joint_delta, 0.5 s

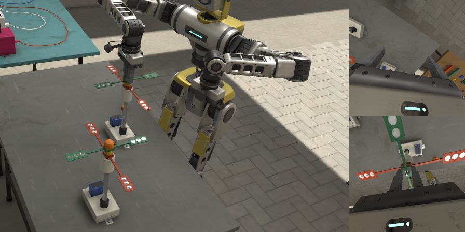R joints 108 18 -96 88 -73 90 84, 445 -30 305, 0 0 -100, -25 -97 0, 24. L joints 134 61 -123 109 -70 90 -139, 399 300 319, 0 0 -100, 0 100 0, 110. Torso joints 465. Base. Camera 1427 948 1177, -65 -48 -59, -67 72 15

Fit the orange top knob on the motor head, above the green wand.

R501500501500501501500518 B500500500
